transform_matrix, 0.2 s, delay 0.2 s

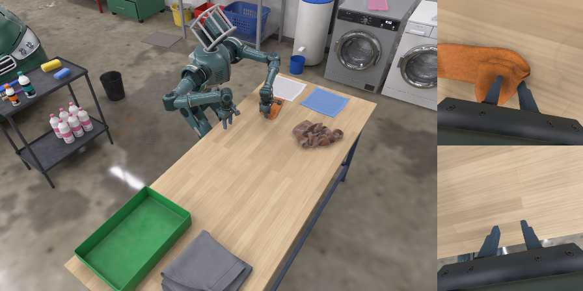R 387 -343 144, 1 0 -100, 0 -100 0, 42. L 459 5 19, -1 25 -97, 4 -97 -25, 31. Base. Camera 1217 -1493 1350, -45 57 -69, 81 58 -4
right matrix: 1.000 -0.005 0.006 0.387 -0.005 -1.000 0.002 -0.343 0.006 -0.002 -1.000 0.144; gripper: 0.042
left matrix: 0.999 0.041 -0.013 0.459 0.043 -0.967 0.251 0.005 -0.002 -0.252 -0.968 0.019; gripper: 0.031
base: 0.000 0.000 0.000

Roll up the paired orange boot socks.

left matrix: 0.999 0.042 -0.013 0.459 0.043 -0.969 0.245 0.010 -0.002 -0.245 -0.969 0.018; gripper: 0.020
